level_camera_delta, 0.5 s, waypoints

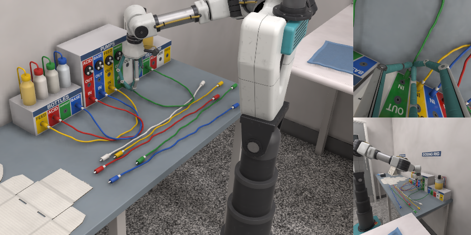R -144 977 1678, -9 99 6, -61 0 -79, 3, tips 0 -6 200, 8 6 199, -3 7 198. Base. Camera 1795, 2 55 83, 100 -3 0

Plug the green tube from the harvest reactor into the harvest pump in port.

R488499509500500500497t500507498i496497499m500495499 B500501500
